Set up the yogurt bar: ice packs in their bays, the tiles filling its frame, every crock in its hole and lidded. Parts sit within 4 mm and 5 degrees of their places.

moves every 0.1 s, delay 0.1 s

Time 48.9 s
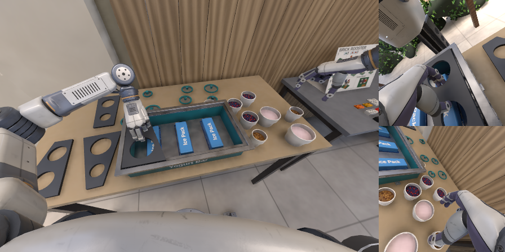C552 R619574350500600500434500575080t515499625i524595626m507594625r490540566l478539560e639540254 L450607325501600499467501594040t515482624i523428625m507427626r490457556l478458551e385565297

L499501499
L500500500
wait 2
L500500500t502481496i500509498m499510497
L500499500t500499500i500501500m500501500
Lt500502500i500498500m500498500
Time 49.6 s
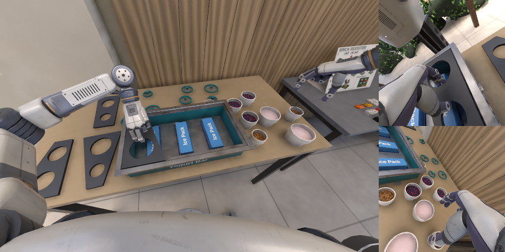C552 R619574350500600500434500575080t515499625i524595626m507594625r490540566l478539560e638540254 L449608325501600499467501594041t515483624i524428625m507427626r490457556l478458551e385566297

Lt500503500i500496500m500496500
Lt500508500i500490500m500490500r500501502l500501501
Li500490500r500504503l501503503
Lt500503500i500494500m500495500r500501505l500502505
L500499500t500499500r500501504l500501503
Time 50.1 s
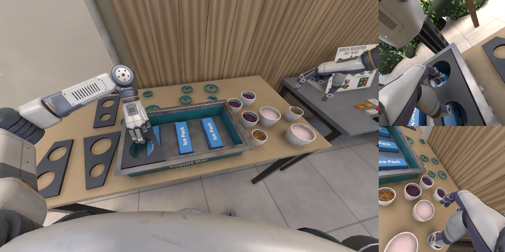C552 R619574350500600500434500575080t515499625i524595626m507594625r490540566l478539560e638540254 L449607325501600499467501594060t514492625i524417626m507417626r490460559l478461554e385565297

L500491500t500498500r500499505l500500502
L499482499t501500500i500498500m499498500l501500502
L493480497r500500503
L484484494501501500500t500501500l500500502
L470491489r500501501l500500502
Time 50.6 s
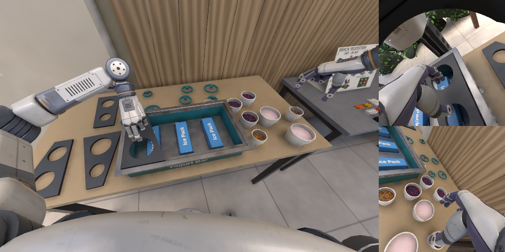C552 R619574350500600500434500575080t515499625i524595626m507594625r490540566l478539560e638540254 L447601324501600499467501594061t515491625i524415626m506415626r490459564l479461557e384563297

L458497485500502501500r500501501
L451503483l500500501
L451506483500502500500r500500501
L451510482
L452513483500502501500
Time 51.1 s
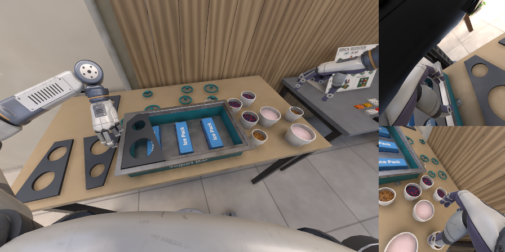C552 R619574350500600500434500575080t515499625i524595626m507594625r490540566l478539560e639540254 L426601317501600500470500595062t515491625i524415626m506415626r490460566l478461559e372561282

L453519483
L457526485500501501500
L465535488500501501500
L474539491
L485535495
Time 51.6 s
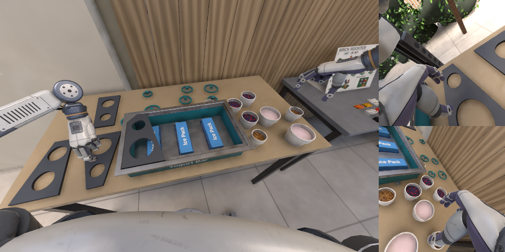C552 R619574350500600500434500575080t515499625i524595626m507594625r490540566l478539560e639540254 L404614309500600500472500596062t515491625i524415626m506415626r490460566l478461559e364559265

L493526498
L499514500
hold
hold
hold
hold
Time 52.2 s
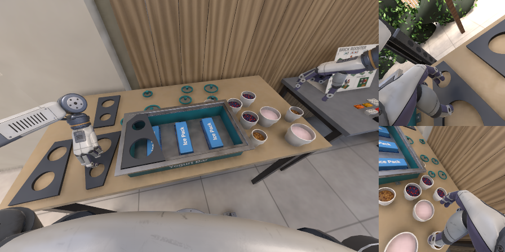C552 R619574350500600500434500575080t515499625i524595626m507594625r490540566l478539560e638540254 L401624308500600500472500596062t515491625i524415626m506415626r490460566l478461559e364560263

L501509500e500499501
L501518500e501499504
L501519500e501502503
L500514500
L500508499
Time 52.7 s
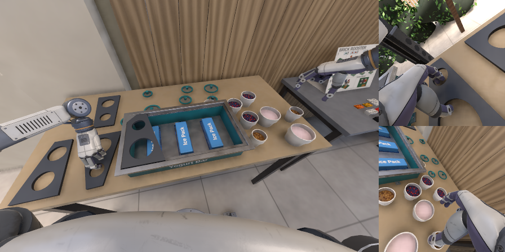C552 R619574350500600500434500575080t515499625i524595626m507594625r490540566l478539560e638540254 L402629308500600500472500596062t515491625i524415626m506415626r490460566l478461559e364560264

hold
Lt500489500i500511500m500512500
Li500511500
L499504501501500500500t500489500i500511500m500512500
Lt500489500m500499500
